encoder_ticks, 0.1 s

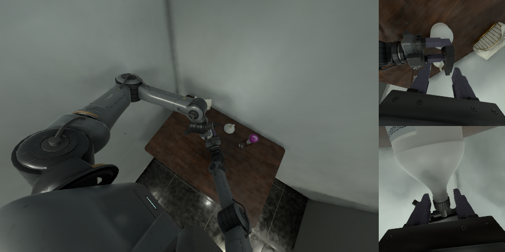R joints 27 -4 -81 30 25 39 44, 500 154 921, 52 85 0, -85 52 -1, 50. L joints 54 40 -78 112 -70 -50 105, 457 141 1034, 42 -5 -91, 61 76 23, 47. Torso joints 625. Base. Camera 200 39 1732, 26 25 -93, 70 -72 0
2360,1999,1126,2387,2331,2490,2548,50,2663,2507,1159,3321,1254,1480,3244,47,625,0,0,2048

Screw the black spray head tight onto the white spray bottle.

2366,2011,1102,2412,2310,2418,2549,90,2737,2465,1146,3202,1190,1645,3271,47,624,0,0,2048
